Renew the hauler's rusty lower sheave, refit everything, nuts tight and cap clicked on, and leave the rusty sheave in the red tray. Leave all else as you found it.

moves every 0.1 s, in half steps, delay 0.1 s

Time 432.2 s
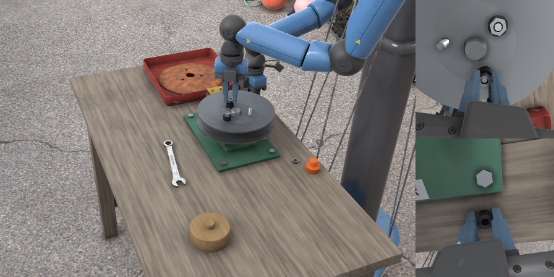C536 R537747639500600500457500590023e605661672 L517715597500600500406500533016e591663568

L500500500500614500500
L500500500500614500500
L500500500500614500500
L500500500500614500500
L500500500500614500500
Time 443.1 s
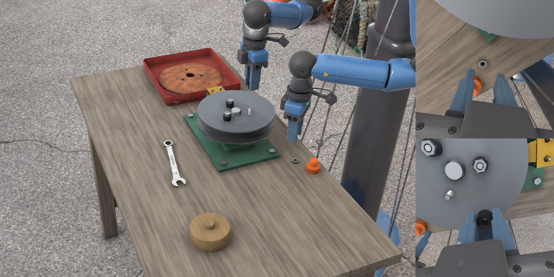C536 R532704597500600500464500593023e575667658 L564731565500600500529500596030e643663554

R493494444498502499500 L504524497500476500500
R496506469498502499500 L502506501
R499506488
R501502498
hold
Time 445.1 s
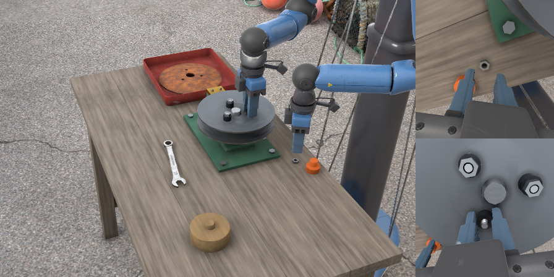C536 R531719586500600500466500594023e573667654 L565735565500600500514500599030e643663554

hold
hold
hold
hold
hold
R500478500 L500514500
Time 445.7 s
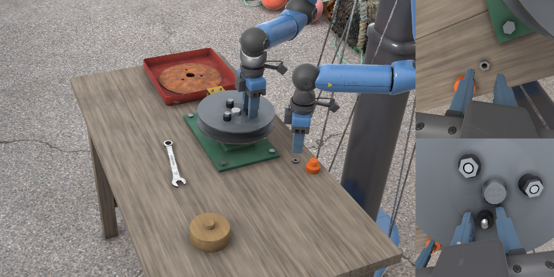C536 R531719586500600500466500594033e573667654 L565735565500600500514500599030e643663554

R498458499500498500509 L500530500
R488460494500490500500 L500542500
R472470488500480500500 L500546500
R445480476500462500500 L500540500
R419488465500444500500 L500528500
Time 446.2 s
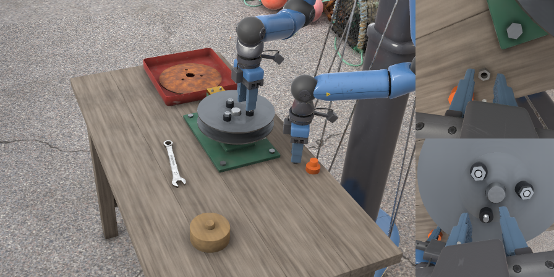C536 R525710583500600500450500587042e569666648 L565746565500600500514500599030e641664555

R406494460500436500500 L500514500
R399500459500432500500
R398506459501430503500
R400514458501432503500
R404524459499432502500
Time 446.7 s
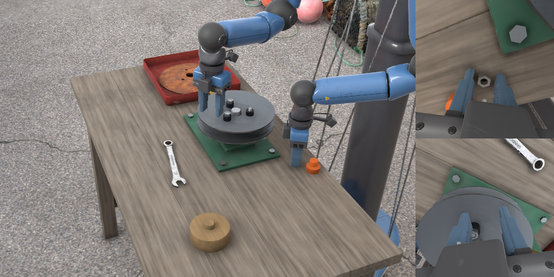C536 R497711571500600500408500540042e550659630 L565748565500600500514500599030e640664555

R411536463500434500500
R423548467499438502500
R434556471499444502500 L500500500500500500470
R450550479499454502500
R465536484499466502500
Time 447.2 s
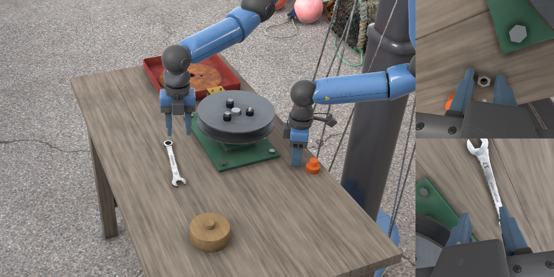C536 R477724563501600500401501486042e533646617 L565748565500600500514500599028e641664555

R482520491499480502500
R495506497
hold
hold
hold
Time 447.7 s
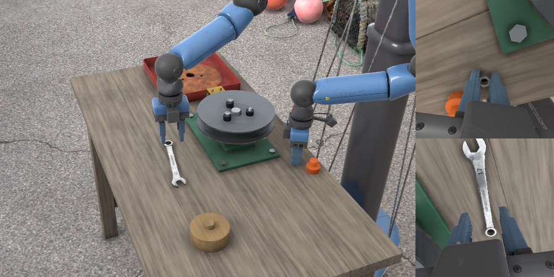C536 R475726562500600500403500477042e529642614 L565748565500600500514500599016e641664555

hold
R487492507 L498478499500494500500
R471482517 L497454501500482500500
R455468526 L495434504500458500500
R446460535 L490418506500436500500
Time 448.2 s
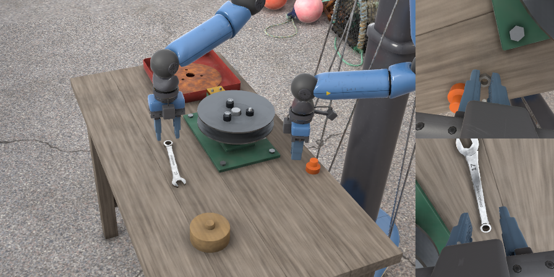C536 R469723565500600500403500477042e527641615 L565739565499600500498500600016e642663554

R441458537 L483412511501428498500
R444462534 L473416518501426498500
R456472525 L463426524499428497500
R471482517 L457436527499432497500
R486490509 L450444531500434500500
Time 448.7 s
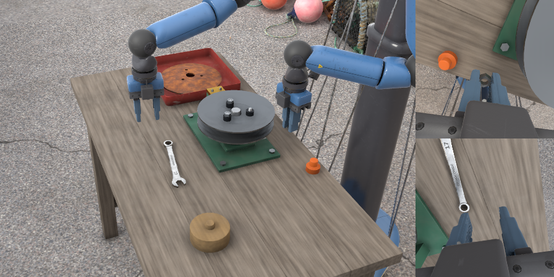C536 R456714573500600500403500477042e519636618 L556717570501600500435501576016e634665554

L445452537500432500500
L435456543500426500500
L426460547500420500500
L426468547500424500500
L434476540502434501500
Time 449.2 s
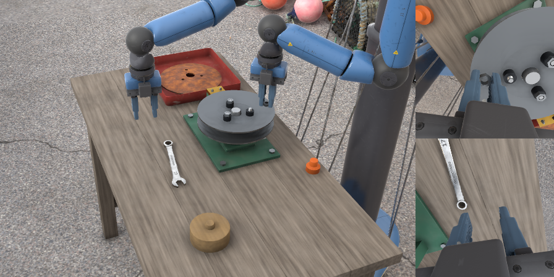C536 R455714573500600500403500477042e519636618 L538705582501600500401501516016e612667559

L456490529502454501500
L476504517500472500500
hold
L499500502
hold
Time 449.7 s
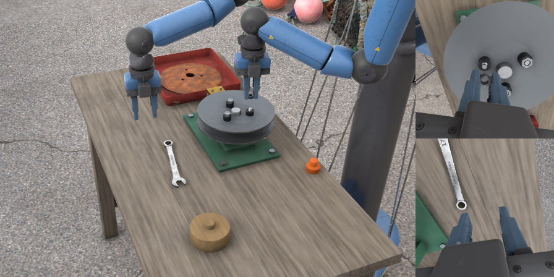C536 R455714573500600500403500477042e519636618 L531705586501600500400501491016e604666562

L500500500
L500504500500498500500
L501516498
L501530498
L501536498
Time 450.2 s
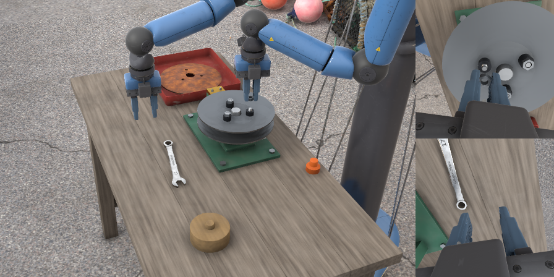C536 R455714573500600500403500477042e519636618 L531708586501600500400501491016e605666561

L501532498
L500520500
L500510500
L500508500
L502506501
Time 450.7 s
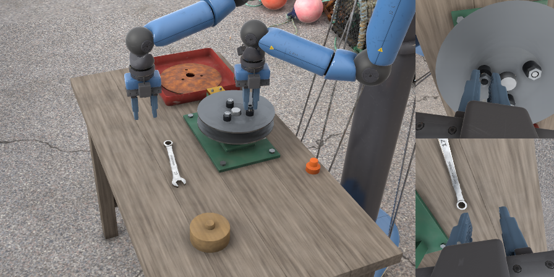C536 R455714573500600500403500477042e519636618 L531714586501600500400501491016e606666561

L500502500
hold
hold
R513508493 L500502500499546502500
R527518482 L500502500499592502500
R545530474 L500502500500606500500
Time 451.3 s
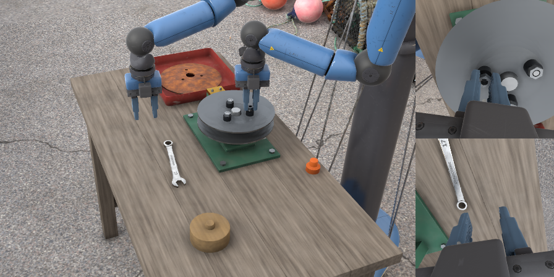C536 R456714572500600500403500477042e520636618 L531714586500600500400500505016e606666561

R556536466 L500502500500608500500
R560540466 L500502500502608501500
R556538466 L500502500500608500500
R542530475 L500502500500608500500
R527518482 L500502500500608500500
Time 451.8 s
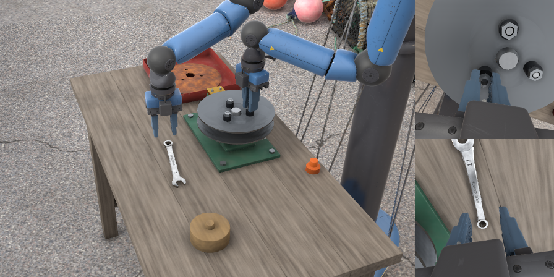C536 R472725563500600500403500477042e529641614 L531714586500600500461500592016e606666561

R514508491 L500500500500606500500
L500500500500608500500
L500500500500608500500
L501500498500606500500
L501500498500606500500
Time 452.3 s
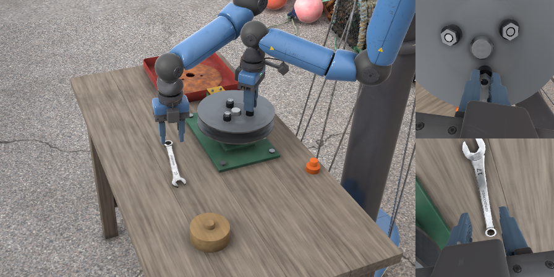C536 R475727562500600500403500477042e529642614 L531714586500600500558500581016e606666561

L501500498500606500500
L501500498500606500500
L501500498500608500500
L501500498500608500500
L501500498500608500500
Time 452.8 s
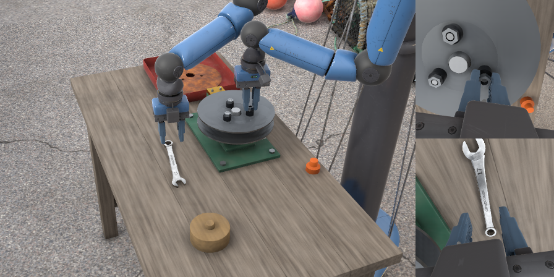C536 R475727562500600500403500477042e529642614 L531714586500600500600500493016e606666561

L499500497500606500500
L498500499500606500500
L498500499500606500500
L498500499500608500500
L498500499502608501500
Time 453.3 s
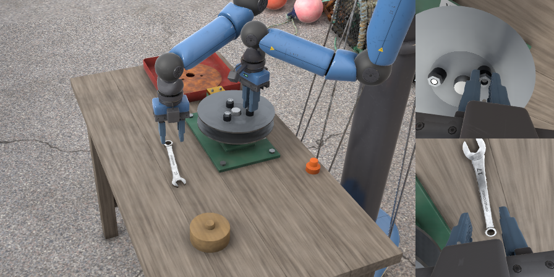C536 R475726562500600500403500477042e529642614 L531714586500600500555500416016e606666561

L498500499502600501500
L498500499500560500500
L498500499500520500500
hold
hold
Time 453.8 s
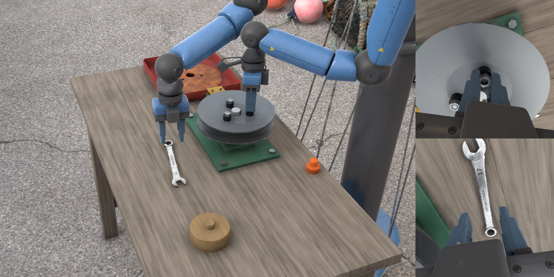C536 R475726562500600500403500477042e529642614 L531715586500600500489500401016e606666561

L498500499500500500511
hold
hold
hold
L500498500500490500500
L502498501500450500500
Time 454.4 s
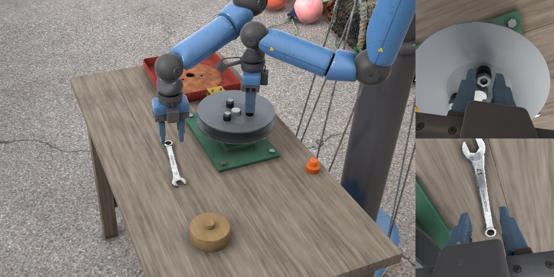C536 R475727562500600500403500477042e529642614 L531715586500600500489500401027e606666561

L502498501499408502500
L502500501500390500500
L500500500500388500500
L500500500500386500500
L500500500500386500500
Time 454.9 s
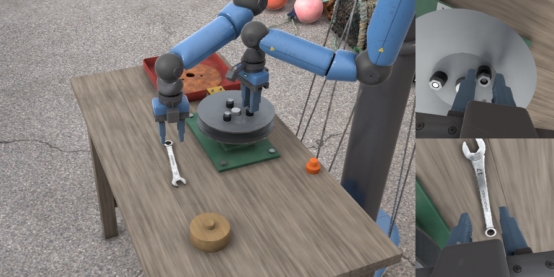C536 R475727562500600500403500477042e529642614 L531714586500600500564500423027e607666561

L500500500500386500500
L500500500500386500500
L502500501500386500500
L502500501501386498500
L500498500501386498500
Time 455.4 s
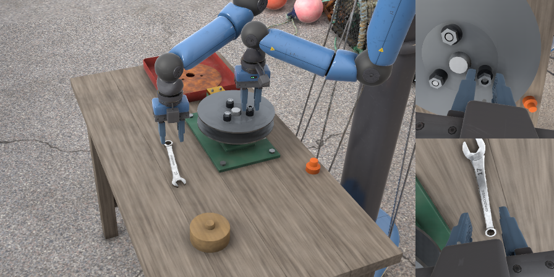C536 R475727562500600500403500477042e529642614 L531715586500600500595500531027e607666561

L500498500500386500500
L500500500498386499500
L500500500500386500500
L500500500500386500500
L502500501500386500500
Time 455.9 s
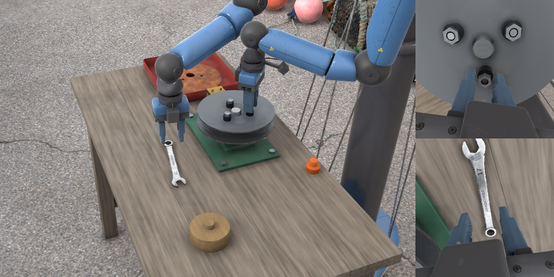C536 R475727562500600500403500477042e529642614 L531714586500600500516500599027e606666561

L500498500500386500500
L500498500500386500500
L500500500500386500500
L500500500500388500500
L500500500500386500500
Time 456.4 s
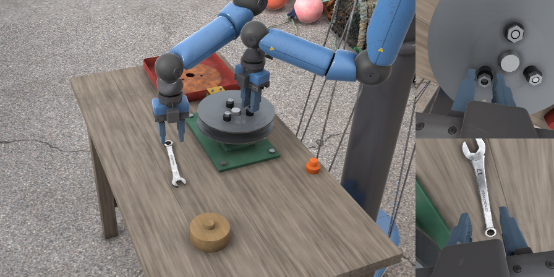C536 R475727562500600500403500477042e529642614 L531715586500600500420500560027e606666561

L500500500500386500500
L502500501500386500500
L502498501500394500473
L500498500500434500500
hold
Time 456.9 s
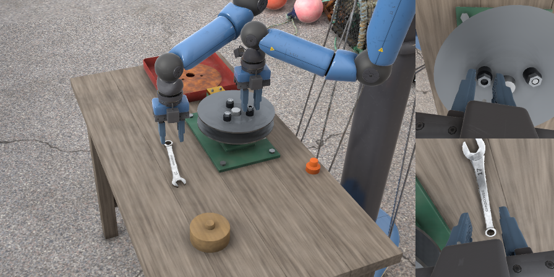C536 R475727562500600500403500477042e529642614 L531714586500600500407500464027e606666561

hold
L500500500500500500500
hold
L500500500500508500500
L500500500500548500500
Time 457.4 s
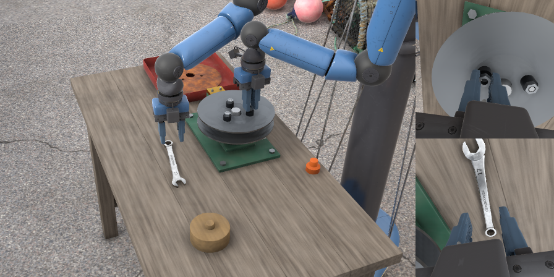C536 R475727562500600500403500477042e529642614 L531714586500600500408500462016e606666561

L500500500500592500500
L500500500500610500500
L500500500500614500500
L500500500500614500500
L500500500500614500500
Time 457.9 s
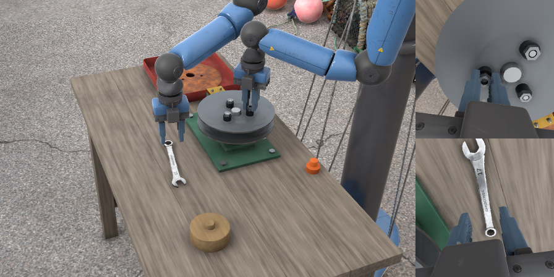C536 R475727562500600500403500477042e529642614 L531714586500600500412500547016e606666561

L500500500502614501500
L500500500502614501500
L500500500500614500500
L500500500500614500500
L500500500500614500500
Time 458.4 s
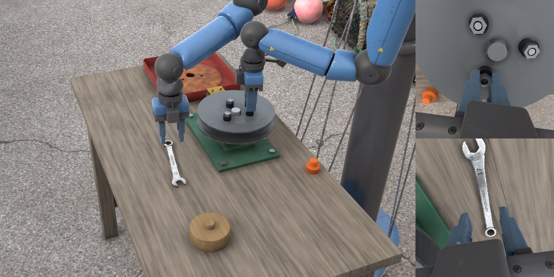C536 R475727562500600500403500477042e529642614 L531715586500600500512500599016e606666561

L501500498500614500500
L501500498500614500500
L501500498500614500500
L501500498500614500500
L501500498500614500500
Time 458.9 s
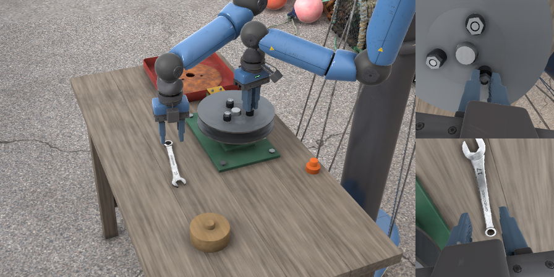C536 R475727562500600500403500477042e529642614 L531715586500600500593500536016e606666561

L501500498500614500500
L501500498500614500500
L501500498500614500500
L501500498500614500500
L498500499500614500500
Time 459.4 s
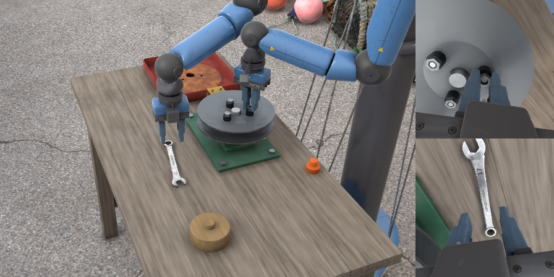C536 R475727562500600500403500477042e529642614 L531715586500600500575500433016e607666561

L498500499500614500500
L498500499502614501500
L498500499502606501511
L498500499500566500500
L498500499500522500500
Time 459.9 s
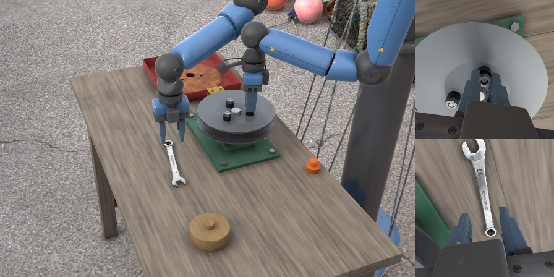C536 R475727562500600500403500477042e529642614 L531715586500600500491500400017e606666561

hold
L500500500500492500500
L502500501500452500500
L502498501500408500500
L502498501500390500500
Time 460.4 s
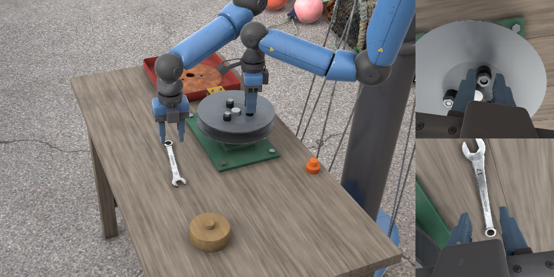C536 R475727562500600500403500477042e529642614 L531715586500600500525500403027e606666561

L500500500500386500500
L500500500500386500500
L500500500500386500500
L500500500500386500500
L500500500498386499500
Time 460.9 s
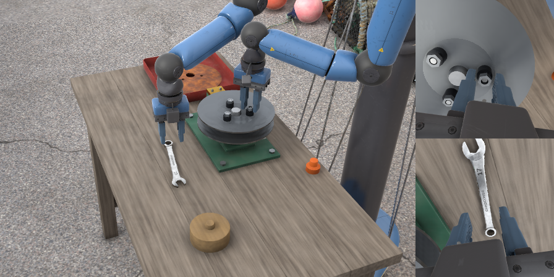C536 R475727562500600500403500477042e529642614 L531715586500600500597500477027e607666561

L502500501498386499500
L502498501500386500500
L500498500500386500500
L500500500500386500500
L500500500500386500500
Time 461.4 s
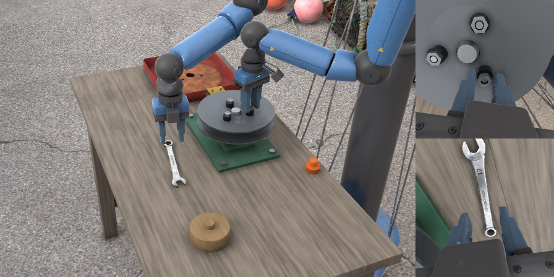C536 R475727562500600500403500477042e529642614 L531715586500600500565500576027e606666561

L500500500500386500500
L500500500500386500500
L500500500500386500500
L500498500500386500500
L500498500500386500500
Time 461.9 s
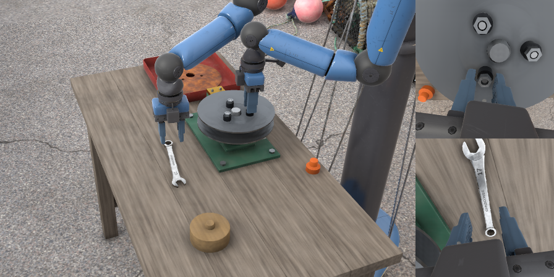C536 R475727562500600500403500477042e529642614 L531715586500600500473500596027e606666561

L500500500500386500500
L500500500500386500500
L500500500500386500500
L502498501500386500500
L502498501500386500500
